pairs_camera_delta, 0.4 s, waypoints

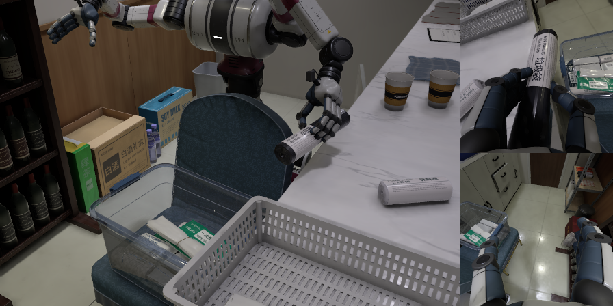R -538 -390 1580, -25 86 -44, -97 -20 17, 126, tips 0 -75 145, 23 74 147, 0 74 147, -23 74 147. L 214 -54 1183, -30 92 -25, -71 -4 70, 26, tips 0 26 144, 23 -15 147, 0 -18 147, -23 -22 147. Camera 1554, -1 -86 -50

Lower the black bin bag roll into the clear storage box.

R: position x=+0 y=+0 z=+0 | L: position x=-103 y=+6 z=+13 rotation rx=+0.0 ry=+9.3 rz=+5.8 grip=-15 thumb thumb_x=+0 thumb_y=-14 thumb_z=-4 index index_x=+0 index_y=+8 index_z=-3 middle middle_x=+0 middle_y=+9 middle_z=-3 ring ring_x=+0 ring_y=+9 ring_z=-3
